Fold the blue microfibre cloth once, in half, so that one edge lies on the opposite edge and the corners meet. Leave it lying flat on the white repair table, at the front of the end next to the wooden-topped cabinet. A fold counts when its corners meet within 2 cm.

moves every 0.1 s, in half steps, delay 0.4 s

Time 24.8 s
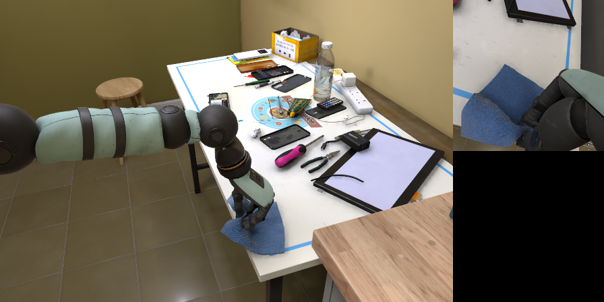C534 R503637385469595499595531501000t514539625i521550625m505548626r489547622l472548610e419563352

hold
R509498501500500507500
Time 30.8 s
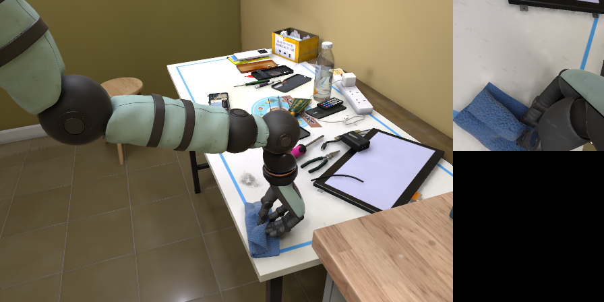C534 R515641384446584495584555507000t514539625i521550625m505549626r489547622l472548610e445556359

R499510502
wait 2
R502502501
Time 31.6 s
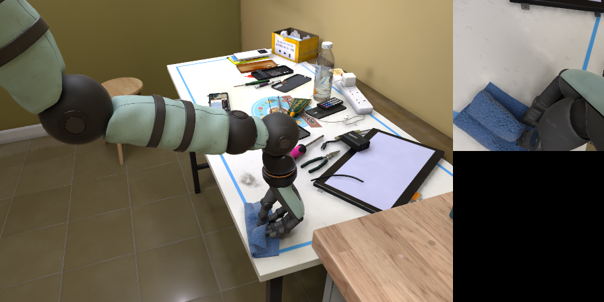C534 R515643384446584495584554507000t514539625i521550625m505549626r489547622l472548610e446556359

R525500516500494496500
R524502518500494496500
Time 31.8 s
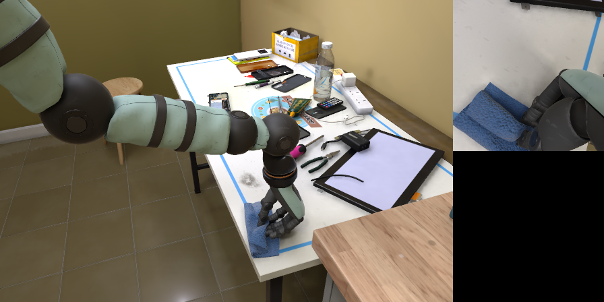C534 R515643384446584495584554507000t514539625i521550625m505549626r489547622l472548610e446556360

R524502518500494496500
R523502517500494496500
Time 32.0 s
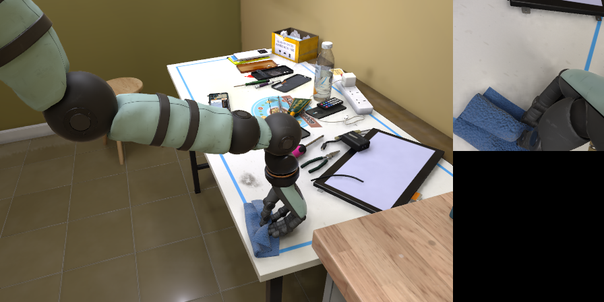C534 R517643385447585495584553508000t514539625i521550625m505549626r489547622l472548610e448555360

R520504513500494496500
R515504510501496498500
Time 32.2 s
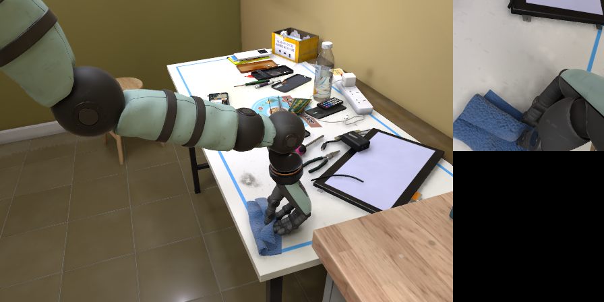C534 R519643387448585494585552510000t514539625i521550625m505549626r489547622l472548610e451554361

R509504508501496498500
R505502503
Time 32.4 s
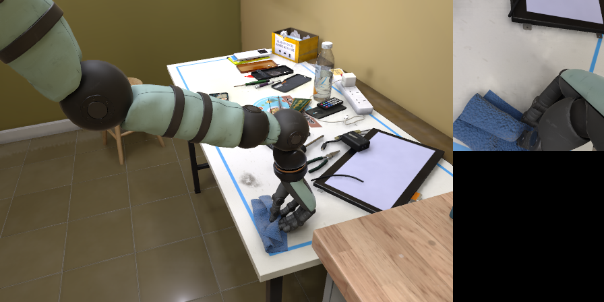C534 R523643389450586493585551512000t514539625i521550625m505549626r489547622l472548610e453552363

hold
R498504499
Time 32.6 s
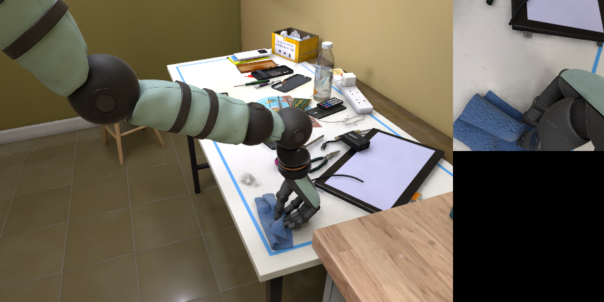C534 R525643390451587492586550514000t514539625i521549625m505548626r489547622l472548610e456551364

hold
hold
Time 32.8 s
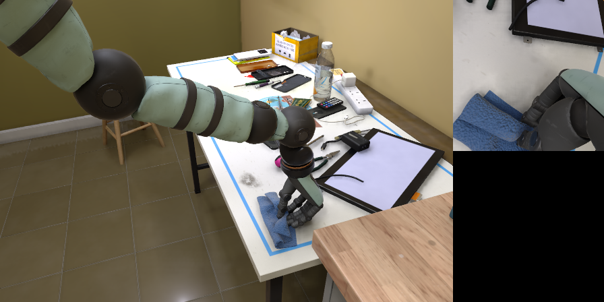C534 R527643391452587491586549516000t514538625i521549625m505548626r489547622l472548610e458550365

R497492498501502498500
R494482498500504496500
R486476496500504493500
R479472496502502489500
